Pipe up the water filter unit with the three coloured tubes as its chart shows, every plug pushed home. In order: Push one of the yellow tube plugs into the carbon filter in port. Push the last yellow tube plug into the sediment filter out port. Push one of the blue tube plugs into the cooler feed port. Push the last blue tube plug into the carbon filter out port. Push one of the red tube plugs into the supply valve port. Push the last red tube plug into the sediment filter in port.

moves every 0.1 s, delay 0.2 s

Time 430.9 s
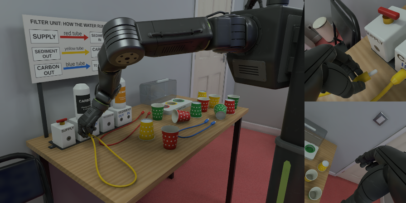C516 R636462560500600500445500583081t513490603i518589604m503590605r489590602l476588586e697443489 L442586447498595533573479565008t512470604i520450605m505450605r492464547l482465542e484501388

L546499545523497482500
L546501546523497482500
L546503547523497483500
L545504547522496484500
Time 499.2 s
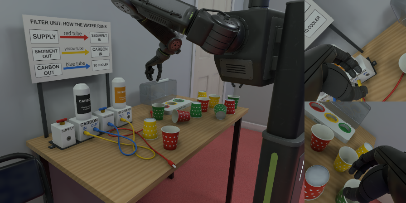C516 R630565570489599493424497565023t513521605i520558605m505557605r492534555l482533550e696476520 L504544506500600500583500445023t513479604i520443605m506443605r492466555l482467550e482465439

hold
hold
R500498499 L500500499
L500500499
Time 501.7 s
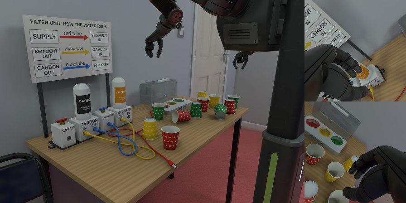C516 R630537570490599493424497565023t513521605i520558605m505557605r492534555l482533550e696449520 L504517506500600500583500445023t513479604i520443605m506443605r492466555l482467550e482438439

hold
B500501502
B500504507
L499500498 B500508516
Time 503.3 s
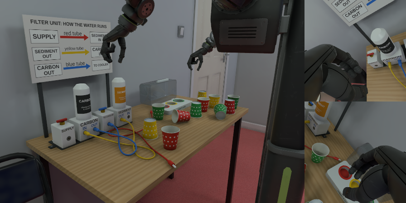C516 R550537543494599489403497524023t513521605i520558605m505557605r492534555l482533550e632448527 L465516430500600500599500488023t513479604i520443605m506443605r492466555l482467550e476438360

B497543586
B497543586
B497542583
B497540580
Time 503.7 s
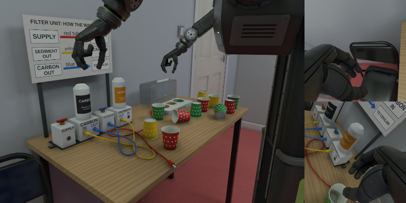C516 R515537514497599488400497500023t513521605i520558605m505557605r492534555l482533550e598448519 L461516384500600500599500512023t513479604i520443605m506443605r492466555l482467550e488438318

B497538576
B498535571
B498532565
B499529558
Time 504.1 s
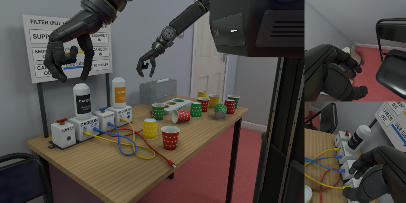C516 R490537482500599488403497478023t513521605i520558605m505557605r492534555l482533550e570448505 L466516342500600500594500534023t513479604i520443605m506443605r492466555l482467550e507438285

B499526551
B500521543
B499517534
B500513525
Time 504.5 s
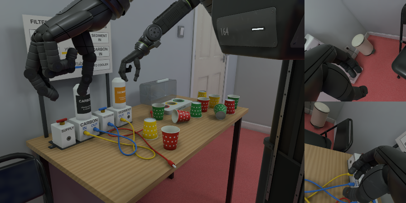C516 R478537457502599488407497463023t513521605i520558605m505557605r492534555l482533550e553448492 L475516315500600500588500548023t513479604i520443605m506443605r492466555l482467550e524438265

B500508516
hold
hold
hold
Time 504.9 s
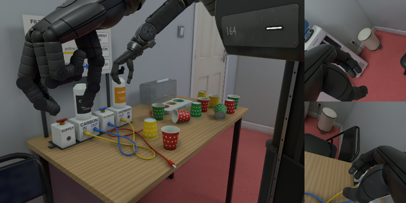C516 R474537448502599488409497458023t513521605i520558605m505557605r492534555l482533550e548448487 L479516306500600500585500552023t513479604i520443605m506443605r492466555l482467550e530438259

R510517496 B500500500
R520533490
R531548484
R534553481
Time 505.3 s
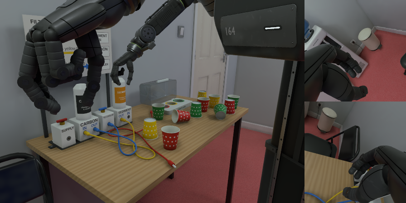C516 R476541448502599488409497459023t513521605i520558605m505557605r492534555l482533550e546449487 L479516307500600500585500552023t513479604i520443605m506443605r492466555l482467550e530438259

R538552479500499500500
R541548476
R538538475
R531526478500499500500
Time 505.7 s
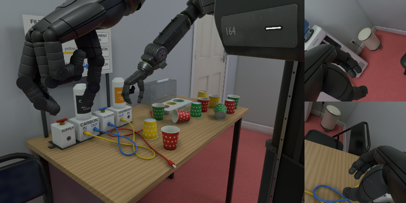C516 R488558442502599488409497458023t513521605i520558605m505557605r492534555l482533550e554467489 L479516307500600500585500552023t513479604i520443605m506443605r492466555l482467550e530438259

R524517482e515520496
R520512486e496501501
R520511489501500500500e473486505
R522512488501499499500e454480506
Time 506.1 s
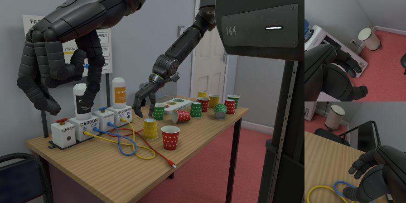C516 R497566436502599488409497458023t513521605i520558605m505557605r492534555l482533550e561476488 L479516307500600500585500552023t513479604i520443605m506443605r492466555l482467550e530438259

R524515483e437484504
R526519477499499500500e428494500
R527523474498499501500e422508493
R527531473e417526483
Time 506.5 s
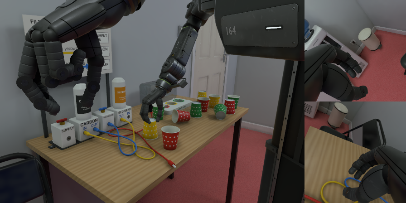C516 R504571432503599490410499457023t513521605i520558605m505557605r492534555l482533550e543470490 L479516307500600500585500552023t513479604i520443605m506443605r492466555l482467550e530438259

R525540474e420543474
R522547476e434554469
R517547480499500500500e457554471
R512533487
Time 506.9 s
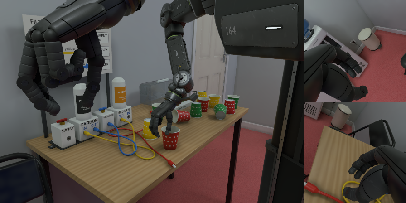C516 R512583424502599488410497456023t513521605i520558605m505557605r492534555l482533550e518481483 L479516307500600500585500552023t513479604i520443605m506443605r492466555l482467550e530438259

R507517493
hold
R501501499
hold
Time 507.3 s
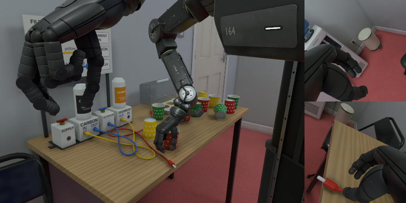C516 R515592421502599487410497457023t513521605i520558605m505557605r492534555l482533550e512491478 L479516307500600500585500552023t513479604i520443605m506443605r492466555l482467550e530438259

hold
R503504497499498500500
R507512492499497499500e500513495
R509519490498496499500e499519492
R508522491e502521492
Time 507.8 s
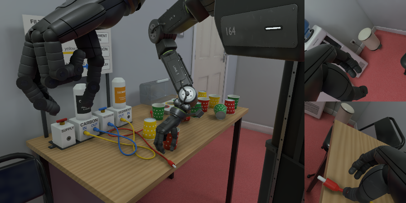C516 R515593420503599487410497456023t513521605i520558605m505557605r492534555l482533550e512493477 L479516307500600500585500552023t513479604i520443605m506443605r492466555l482467550e530438259

R506520494e503519493
R504517497e504515495
R502511499e503510497
hold
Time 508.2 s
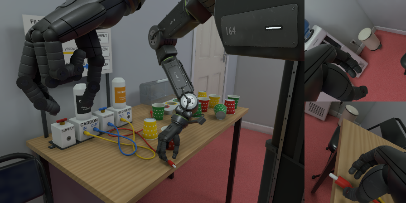C516 R517600418504599486412497453023t513521605i520558605m505557605r492534555l482533550e513499474 L479516307500600500585500552023t513479604i520443605m506443605r492466555l482467550e530438259

hold
hold
Rt500501500
R501500500t500506500i500496500m500495500
R501501500
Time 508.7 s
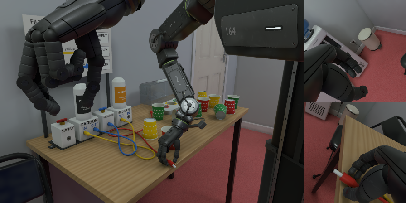C516 R517602418504599486412497453023t513522605i520558605m505557605r492534555l482533550e513500474 L479516307500600500585500552023t513479604i520443605m506443605r492466555l482467550e530438259

Rt500505500i500495500m500495500e503501501
Rt500505500i500495500m500495500
Rt500505500i500495500m500495500
Rt500500499i499500500m500495500
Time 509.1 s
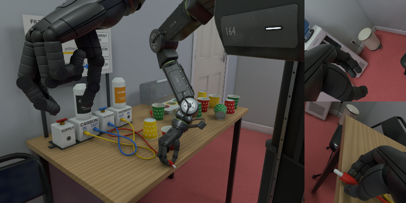C516 R517602418504599486412497453013t513527605i520553605m505552605r492534555l482533550e514500474 L479516307500600500585500552023t513479604i520443605m506443605r492466555l482467550e530438259

Rt500506498i499498499m500498499
Rt501515495i499494498m499495497r500500498l501501498
Rt502523491i499490496m499492495
Rt502522491i499489496m499490495r500500497
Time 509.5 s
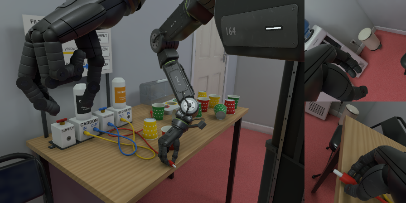C516 R517602417504599486412497453010t513528604i520552605m505551605r492534555l482533550e514500474 L479516307500600500585500552023t513479604i520443605m506443605r492466555l482467550e530438259

Rl500500498
Ri498489496r500500498
Rr500500498l500500498
Rt503521491r500500498l500500498
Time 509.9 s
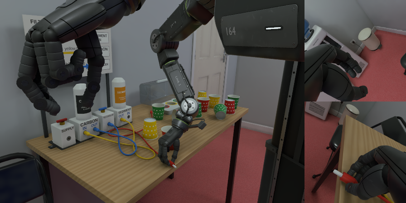C516 R517602418504599486412497453009t512530604i520551605m505550605r492534552l482533547e514500474 L479516307500600500585500552023t513479604i520443605m506443605r492466555l482467550e530438259

hold
Rr500500498l500501498
hold
hold
R501500499r500501498l500501499
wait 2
R498491497501504499500
R493481495501509497500e506488509
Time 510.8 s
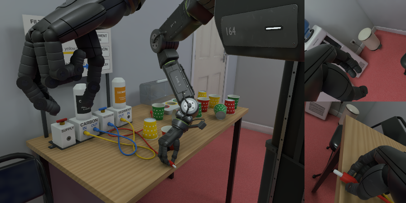C516 R517602417504599486412497453009t512530604i520551605m505550605r492535548l482535543e514501474 L479516307500600500585500552023t513479604i520443605m506443605r492466555l482467550e530438259

R486473492501516494500
R481471490500522492500r500501499
R475472488499528490500
R471474487499533488500
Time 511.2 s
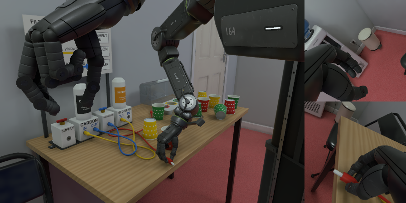C516 R515596416507599486407501464009t512530604i520551605m505550605r492535548l482535543e515496477 L479516307500600500585500552023t513479604i520443605m506443605r492466555l482467550e530438259

R468475485498535487500
R467476485498536487500
R466476488497536487500
R465476492497536487500
